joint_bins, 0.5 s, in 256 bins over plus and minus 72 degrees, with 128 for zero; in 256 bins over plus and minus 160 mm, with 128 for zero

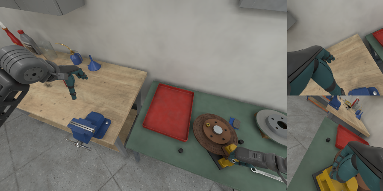R joints -39 61 27 110 96 -65 -64, 359 -434 120, 1 0 -100, 49 87 0, 3, tips 15 34 124, 16 60 125, 7 44 66, -10 41 57. L joints 58 58 -36 112 59 -92 37, 557 308 397, 0 0 -100, -100 0 0, 96, tips 15 12 123, 21 -106 124, 4 -106 125, -13 -107 122. Torso joints 442. Base. Camera 235 5 778, 61 4 -79, 7 -100 0

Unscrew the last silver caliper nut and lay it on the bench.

182 144 74 107 141 89 65 0 128 128 128 128 128 128 128 128 127 128 128 128 128 128 128 128 128 128 128 255 128 128 128 128 128 128 128 128 128 128 128 128 128 128 128 128
